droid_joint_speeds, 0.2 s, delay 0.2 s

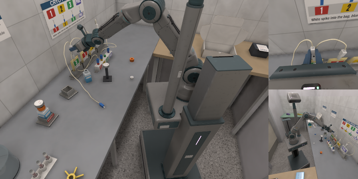R joints -75 35 -12 95 -25 -11 30, 352 676 193, 34 80 -50, 92 -40 0, 13. Torso joints 515. Base. Camera -594 397 711, 72 -9 -69, -10 -99 3

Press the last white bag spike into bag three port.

[-0.19, 0.03, -0.25, 0.09, 0.18, -0.25, -0.06, 1.00, 0.000, 0.000, 0.000, 0.00]
